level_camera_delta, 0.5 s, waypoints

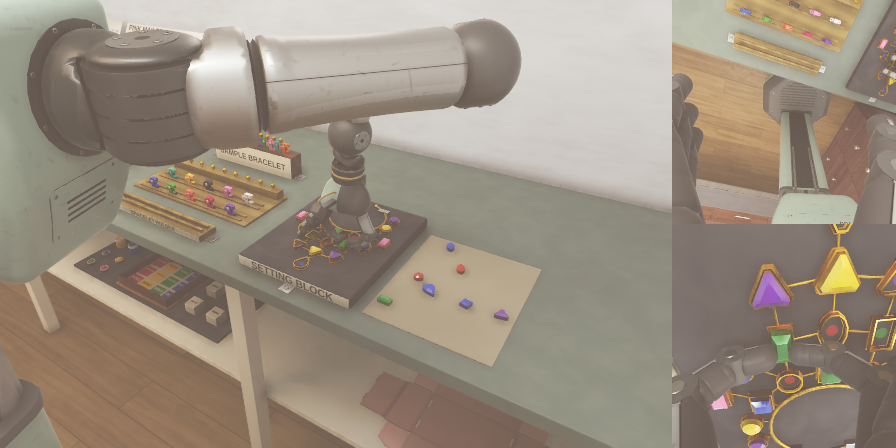R 9 555 824, -4 100 3, -83 -5 55, 7, tips 0 -14 129, 23 89 139, 0 11 131, -23 89 139. L -374 94 1039, 0 100 0, 94 0 -33, 126, tips 0 76 145, 23 -74 147, 0 -74 147, -23 -74 147. Base. Camera 589, -1 53 85, 100 1 0

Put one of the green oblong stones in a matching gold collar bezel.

R500500500500500500506t500496500i500505497m500504500r500505497 L500500500500500500500 B500500500
